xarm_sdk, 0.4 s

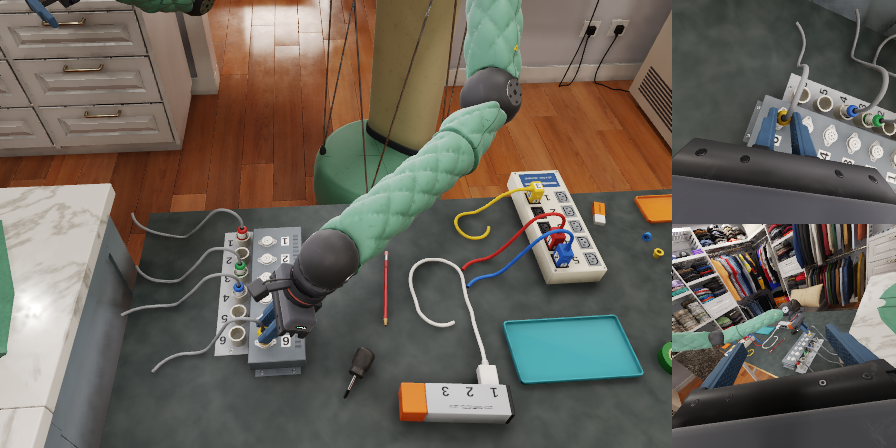R 880 -107 421, 16 98 -11, 98 -17 -14, 110. L 1031 418 74, 41 -35 -84, -65 -76 0, 19. Camera 1288 761 855, -51 -39 -77, -61 79 1
right.set_servo_cartesian([879.8, -107.1, 420.8, -129.0, -80.0, 29.5])
right.set_gripper_position(850)
left.set_servo_cartesian([1030.7, 418.1, 74.3, 179.9, -32.3, -40.3])
left.set_gripper_position(150)

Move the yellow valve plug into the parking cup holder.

right.set_servo_cartesian([876.4, -108.4, 423.0, -128.9, -80.2, 29.3])
left.set_servo_cartesian([1028.1, 416.9, 128.3, 179.8, -32.7, -40.2])
left.set_gripper_position(0)
